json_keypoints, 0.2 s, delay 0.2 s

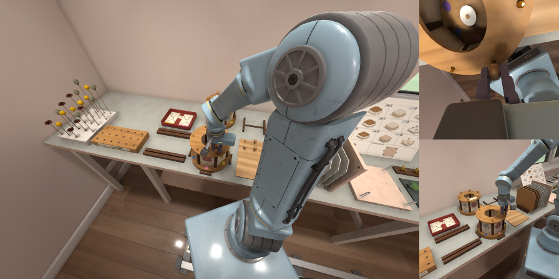R 366 25 974, 0 0 -100, -50 -87 0, 17. Base. Head -18 49. Camera 15 160 1457, 63 -20 -75, -31 -95 0
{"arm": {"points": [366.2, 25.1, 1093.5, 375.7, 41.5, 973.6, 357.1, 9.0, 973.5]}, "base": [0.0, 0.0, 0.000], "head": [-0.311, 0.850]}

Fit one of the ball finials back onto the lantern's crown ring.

{"arm": {"points": [365.9, 25.2, 1082.1, 371.4, 34.0, 962.1, 361.4, 16.5, 962.1]}, "base": [0.0, 0.1, 0.000]}
